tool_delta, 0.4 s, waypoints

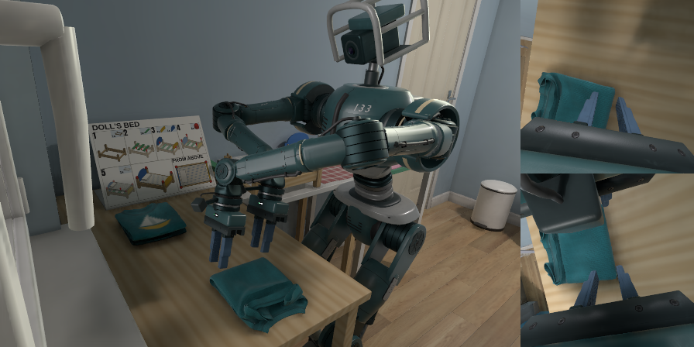R 22 467 739, -15 93 -32, -58 18 79, 33. L -75 466 668, -11 95 -29, -58 18 79, 33. Base. Camera 1312, 2 35 94, 100 -5 0

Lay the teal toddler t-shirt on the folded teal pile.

R485502539495501498500 L488502541495500499500 B500500500
